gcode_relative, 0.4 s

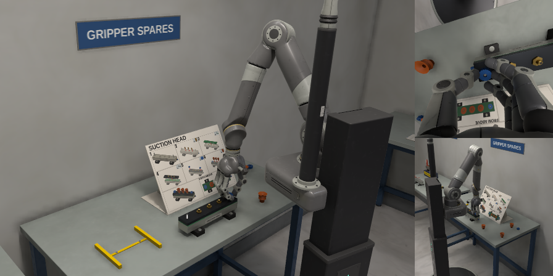R 340 185 941, 0 0 -100, 2 100 0, 22, tips 0 -21 175, 30 11 175, 0 25 178, -30 12 175. Base. Camera -958 1033 1799, 81 -46 -37, -48 -88 3

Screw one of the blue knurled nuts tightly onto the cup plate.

G91 G1 X0.6 Y-0.6 Z0.7 A0.0 B0.3 C-45.1 S9.0
M100 (thumb) 0.0 -8.8 2.9
M100 (index) 0.0 4.3 1.1
M100 (middle) 0.0 4.4 1.2
M100 (ring) 0.0 4.4 0.8
